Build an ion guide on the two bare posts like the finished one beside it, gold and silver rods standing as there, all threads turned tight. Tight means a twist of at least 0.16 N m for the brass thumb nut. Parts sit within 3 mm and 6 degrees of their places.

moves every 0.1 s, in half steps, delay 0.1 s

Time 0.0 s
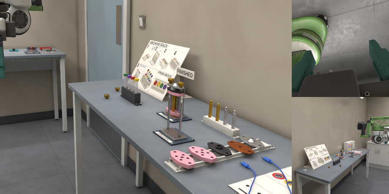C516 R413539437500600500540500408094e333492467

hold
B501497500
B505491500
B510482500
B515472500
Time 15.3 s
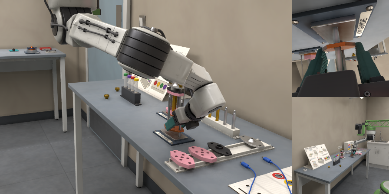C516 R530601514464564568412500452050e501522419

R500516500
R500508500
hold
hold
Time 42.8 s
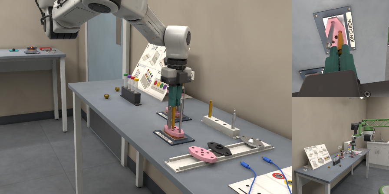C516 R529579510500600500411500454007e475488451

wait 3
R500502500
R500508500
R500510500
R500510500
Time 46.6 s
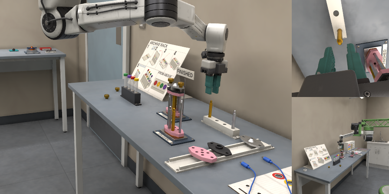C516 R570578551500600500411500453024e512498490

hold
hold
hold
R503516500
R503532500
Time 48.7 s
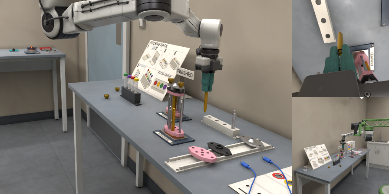C516 R559573539501600500411501453007e504492477

R419502425e432480423
R419504425e428482427
R417506434e428482436
R418508445e432486444
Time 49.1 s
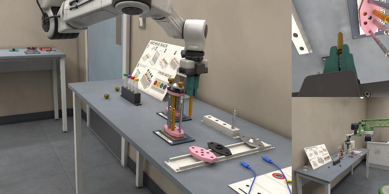C516 R542574524501600500411501453007e489488462

R434514463e448494459
R456518477
R478518488
R493514496
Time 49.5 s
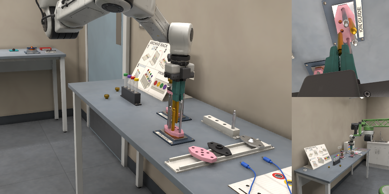C516 R532577518500600500412500453007e481488455

R500508500
hold
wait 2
R500502500
R500506500
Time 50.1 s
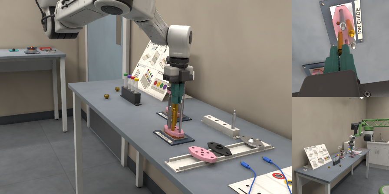C516 R532579518500600500411500453007e481489455

R500508500
R500510500
R500510500
R499510501
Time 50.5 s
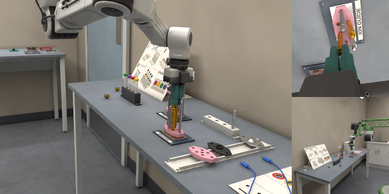C516 R532581518500600500411500453007e482491455

R499510501
R500508500
R500504500
hold
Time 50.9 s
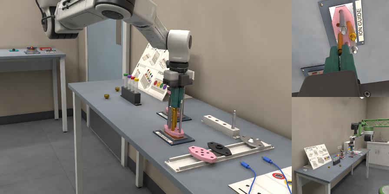C516 R532583518500600500411500454007e482492455

hold
hold
R500500500500500500510
R500500500500500500508
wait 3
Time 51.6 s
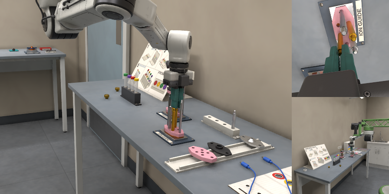C516 R532583518500600500411500453015e483492455

hold
hold
hold
R500496500
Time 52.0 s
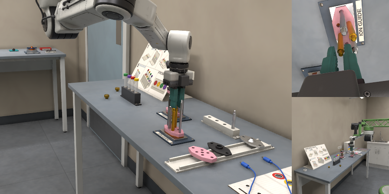C516 R532583518500600500411500453015e483492455

R506478503
R517462508
R546462520e527480527
R574474529500500500509e548494540
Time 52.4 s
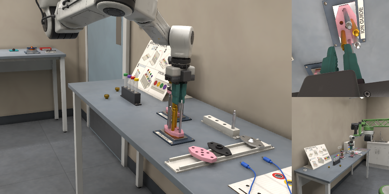C516 R536577520500600500411500454015e485489458

R592482523e555504547
R600488509e550514543
R602490497e546516541
R603492493
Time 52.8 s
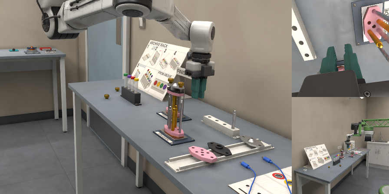C516 R557574523500600500411500453024e496491467

R602492492
R602492492
R596494492
R585500493e541522556
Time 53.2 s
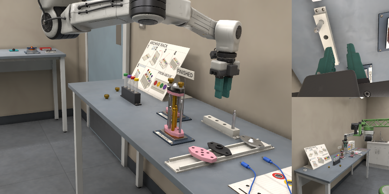C516 R578573522500600500412500453024e505497478

R556516494
R530528497
R510528498
R503518500
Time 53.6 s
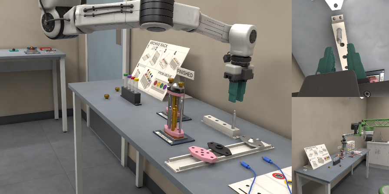C516 R586577521500600500412500453024e510502484

hold
hold
hold
hold
R500516500
